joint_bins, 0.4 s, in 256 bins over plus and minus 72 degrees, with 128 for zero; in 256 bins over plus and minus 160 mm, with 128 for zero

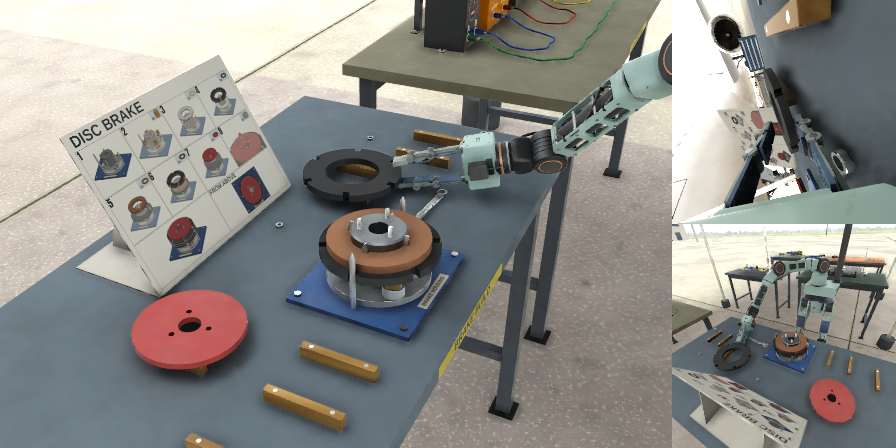R joints 44 84 16 60 -80 -49 122, 783 -261 42, 93 30 -22, -21 -6 -98, 36. Torso joints 396. Base. Camera 274 969 758, 41 -74 -53, -88 -47 -3

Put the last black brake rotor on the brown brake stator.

124 133 127 118 127 130 134 67 128 128 128 128
